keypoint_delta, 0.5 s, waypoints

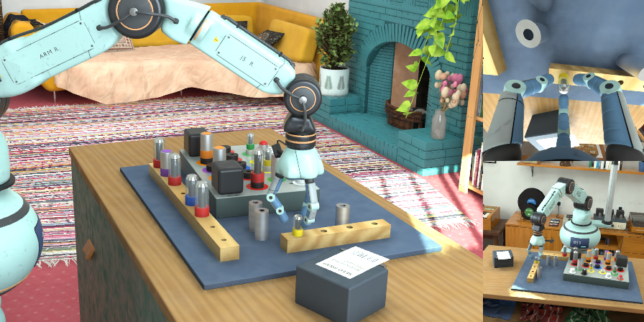R 122 565 1391, 0 100 0, 100 0 -5, 36, tips 0 -26 147, 22 13 146, -23 14 146. Base. Camera 646, 0 31 95, 100 -1 0

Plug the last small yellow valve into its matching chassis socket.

R500506500504500500495500500t500503500i498499500m501499500
